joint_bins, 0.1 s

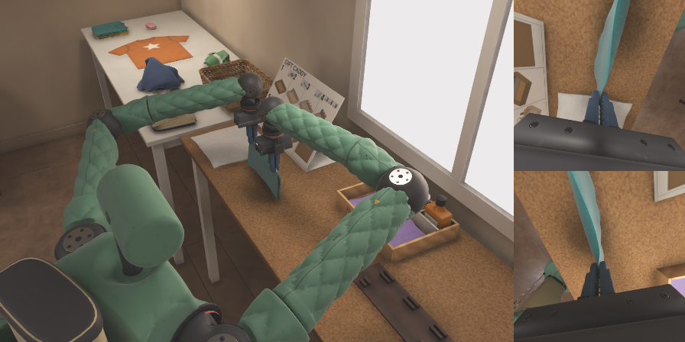R joints 108 13 -94 94 107 -89 16, 717 159 131, 0 0 -100, 89 -45 0, 4. L joints 100 52 -87 98 97 -101 -71, 801 326 131, 0 0 -100, -89 45 0, 4. Torso joints 487. Base. Camera -282 -662 1057, 60 54 -59, 65 -76 -4

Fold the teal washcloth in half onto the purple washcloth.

130 131 130 129 130 125 127 0 131 125 129 127 130 125 130 0 128 128 128 128
